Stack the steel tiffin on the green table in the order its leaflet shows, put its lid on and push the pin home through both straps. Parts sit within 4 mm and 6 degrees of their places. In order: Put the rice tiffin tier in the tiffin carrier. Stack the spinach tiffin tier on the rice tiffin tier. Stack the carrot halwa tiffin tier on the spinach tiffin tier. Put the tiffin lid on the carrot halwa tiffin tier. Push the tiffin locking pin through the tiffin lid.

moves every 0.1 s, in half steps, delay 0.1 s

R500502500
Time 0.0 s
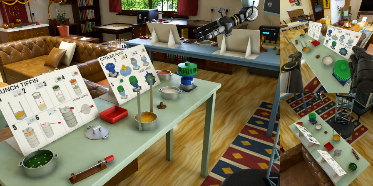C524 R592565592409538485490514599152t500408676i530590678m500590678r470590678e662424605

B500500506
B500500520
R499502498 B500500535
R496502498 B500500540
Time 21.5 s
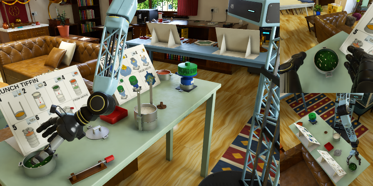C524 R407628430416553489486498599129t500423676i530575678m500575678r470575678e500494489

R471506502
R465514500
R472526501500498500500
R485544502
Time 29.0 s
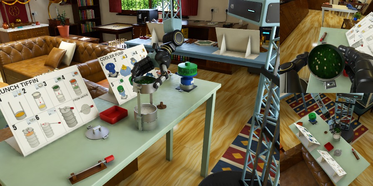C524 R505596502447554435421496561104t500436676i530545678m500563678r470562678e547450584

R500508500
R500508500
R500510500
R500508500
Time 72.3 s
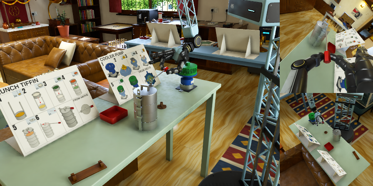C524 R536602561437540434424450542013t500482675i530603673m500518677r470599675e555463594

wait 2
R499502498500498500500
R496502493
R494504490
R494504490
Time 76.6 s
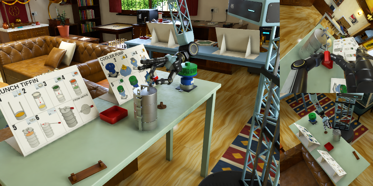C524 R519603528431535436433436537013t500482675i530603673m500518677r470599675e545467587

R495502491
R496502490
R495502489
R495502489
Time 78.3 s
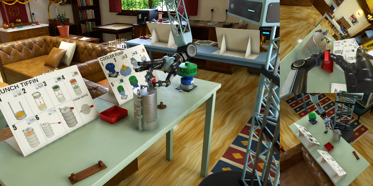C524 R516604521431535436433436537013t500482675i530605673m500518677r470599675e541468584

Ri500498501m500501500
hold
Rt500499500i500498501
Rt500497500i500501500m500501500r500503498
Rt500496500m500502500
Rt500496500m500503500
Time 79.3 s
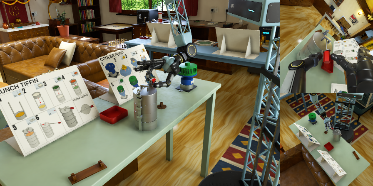C524 R516604521432535436433436537024t500475675i530606672m500522678r470603672e541468584

R523488549t500489500i500515488m500511500r500514490
R534474571t500490500i500511491m500511500r500511491
R539456579499500503500i500510492r500508494
R539444575i500506495
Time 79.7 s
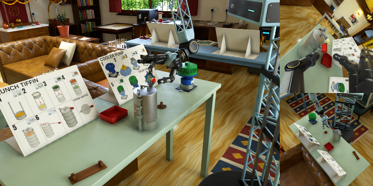C524 R521599533431535436433436537045t500465675i530614666m500533678r470620661e546464587

R528448558i500506495r500503497
R516462534r500501499
R508480516
R504492507i500505496
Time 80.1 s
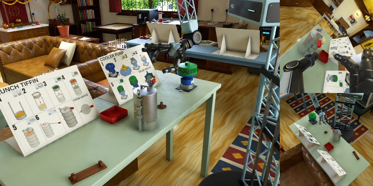C524 R526589543431535436433436537049t500463675i530618663m500536678r470624657e552453589

R501500502i500505496
Ri500505496
Ri500504496
Ri500503497
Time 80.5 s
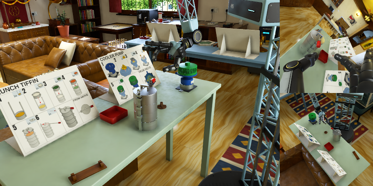C524 R527589544431534436433436537049t500463675i530622659m500536678r470625657e553452590

hold
hold
hold
hold
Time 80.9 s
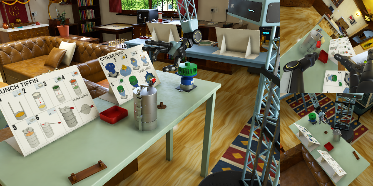C524 R527589544431534436433436537049t500463675i530624657m500536678r470625657e553452590

hold
hold
hold
hold
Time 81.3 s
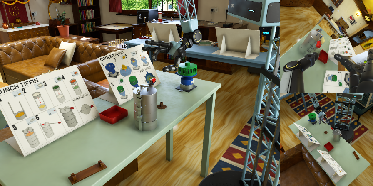C524 R527589544431534436433436537049t500463675i530624657m500536678r470625657e553452590

done
